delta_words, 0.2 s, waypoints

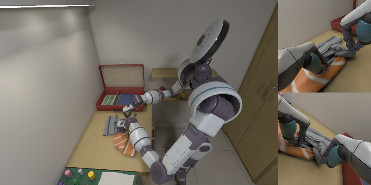R -182 993 1011, -8 100 1, -99 -8 9, 0, tips 20 50 153, 26 62 154, 6 59 154. L -212 1021 876, 1 97 25, 96 6 -29, 0, tips 18 -50 153, 30 -57 153, 5 -66 155. Base. Camera 1056, -3 56 83, 100 6 0

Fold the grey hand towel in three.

R right 0 tipaway 0t505527489i503481492m501493496 L up 5 near 1t506471488i498513494m501510495 B500500500
